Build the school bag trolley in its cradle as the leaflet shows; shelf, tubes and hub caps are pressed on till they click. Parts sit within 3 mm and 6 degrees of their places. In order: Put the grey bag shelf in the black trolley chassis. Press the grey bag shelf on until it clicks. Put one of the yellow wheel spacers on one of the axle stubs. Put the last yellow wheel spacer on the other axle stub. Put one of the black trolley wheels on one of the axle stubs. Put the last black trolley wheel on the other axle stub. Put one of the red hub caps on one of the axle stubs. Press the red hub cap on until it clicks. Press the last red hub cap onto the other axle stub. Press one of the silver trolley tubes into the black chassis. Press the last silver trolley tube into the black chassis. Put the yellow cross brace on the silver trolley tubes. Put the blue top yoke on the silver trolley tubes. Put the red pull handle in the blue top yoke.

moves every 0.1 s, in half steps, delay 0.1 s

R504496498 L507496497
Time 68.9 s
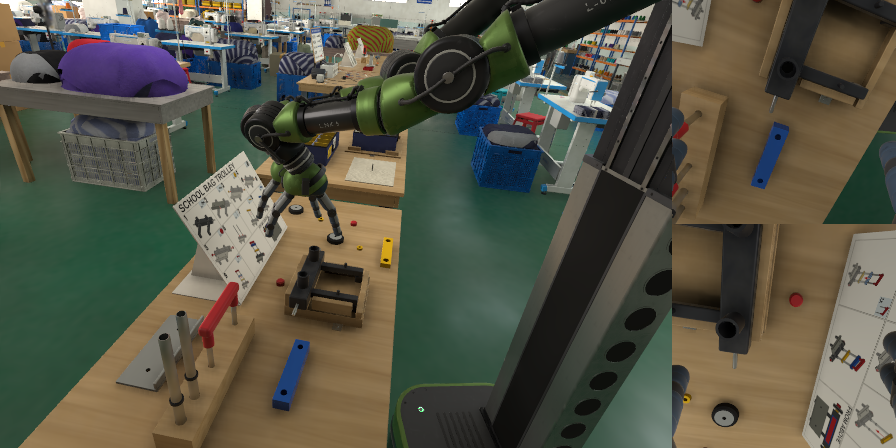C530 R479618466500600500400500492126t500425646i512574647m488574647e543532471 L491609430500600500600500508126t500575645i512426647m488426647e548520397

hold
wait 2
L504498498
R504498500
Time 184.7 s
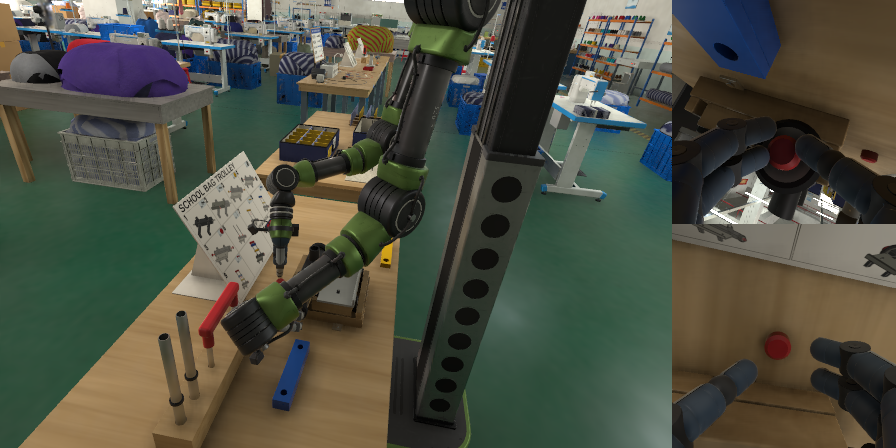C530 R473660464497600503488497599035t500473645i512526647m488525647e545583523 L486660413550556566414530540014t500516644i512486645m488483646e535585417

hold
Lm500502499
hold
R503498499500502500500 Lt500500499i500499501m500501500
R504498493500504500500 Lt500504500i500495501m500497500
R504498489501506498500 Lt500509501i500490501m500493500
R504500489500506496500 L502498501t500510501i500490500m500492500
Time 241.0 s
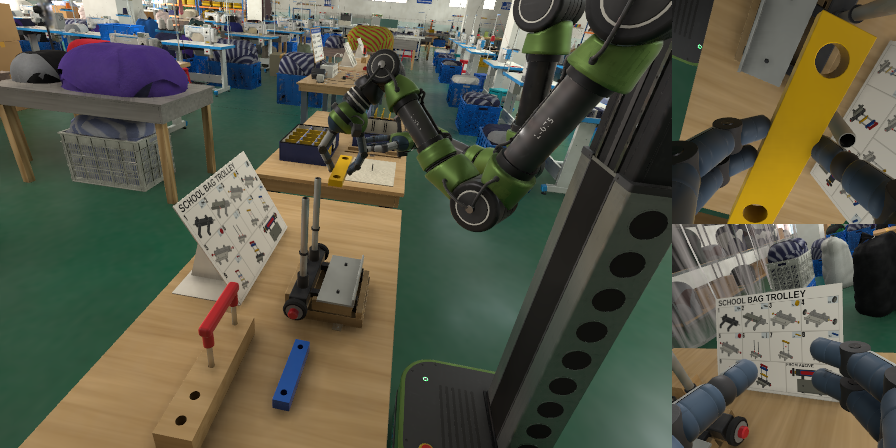C530 R530594534404515477479514597036t500473645i512526647m488526646e630586493 L509584466497600503401497486029t500526645i512483646m488475646e579580418

L424510429494502494500
L448526450
L472524472497500498500
hold
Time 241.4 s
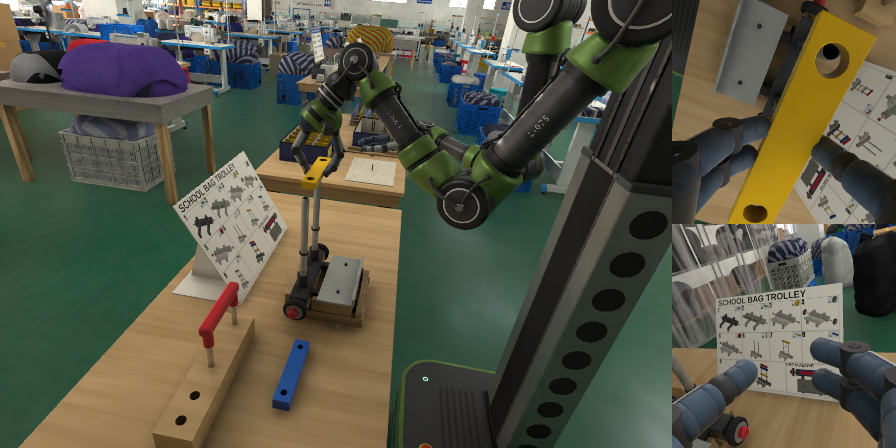C530 R530594534404515477479514597036t500473645i512526647m488526646e630586493 L496584454500600501401500487029t500526645i512483646m488475646e572578416

hold
hold
hold
L502510504499500502500
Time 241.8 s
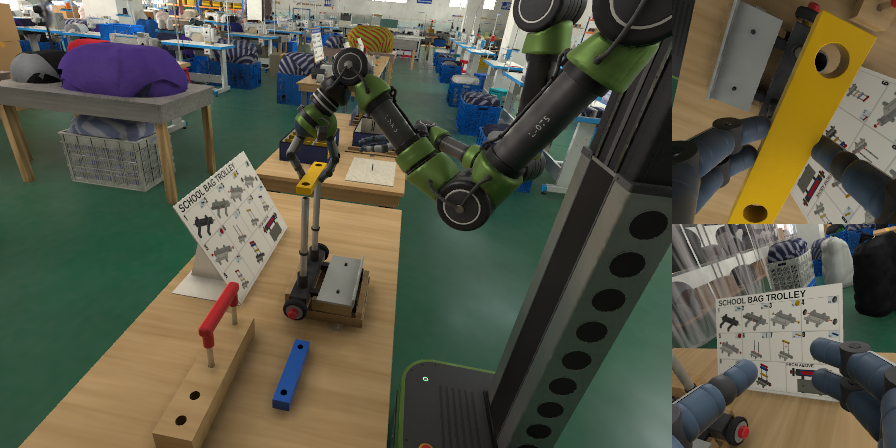C530 R530594534404515477479514597036t500473645i512526647m488526646e630586493 L494585452500600500401500487029t500526645i512483646m488475646e571578415

L503520507500498504500
L503524507
L503522502
L503516499
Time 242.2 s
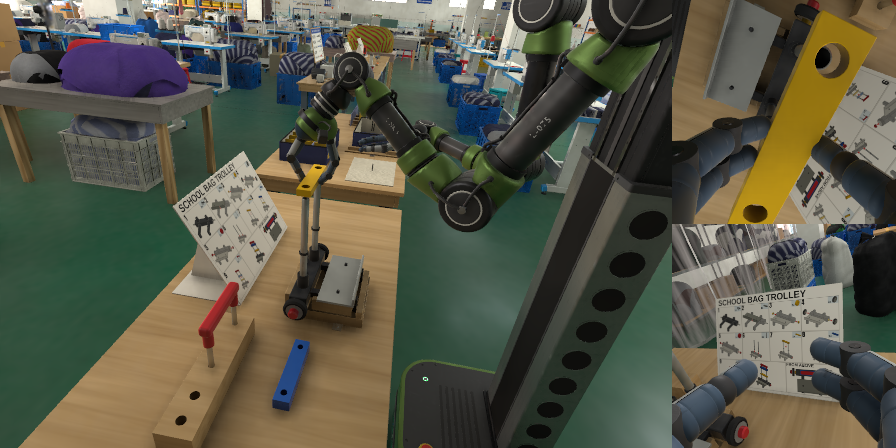C530 R530594534404515477479514597036t500473645i512526647m488526646e630586493 L494588453498600500401498486029t500526645i512483646m488475646e573579415

L501514498
L501516498
L501516498
L501512498
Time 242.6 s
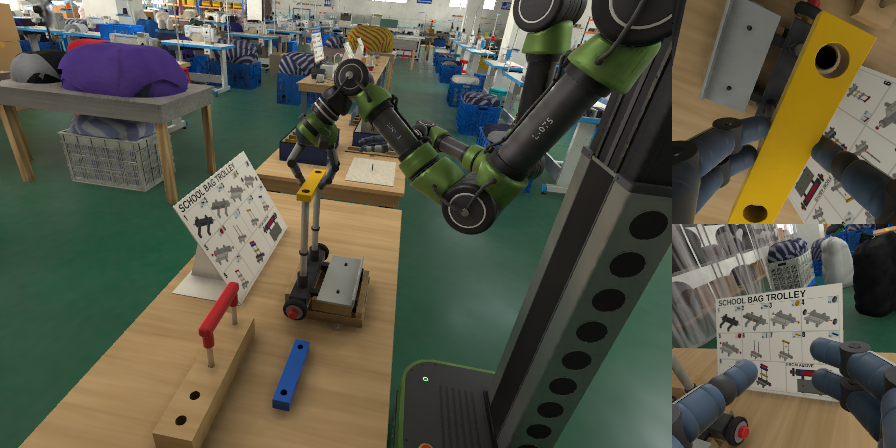C530 R530594534404515477479514597036t500473645i512526647m488526646e630586493 L494590453498600500401498486029t500526645i512483646m488475646e574579414

hold
hold
hold
hold
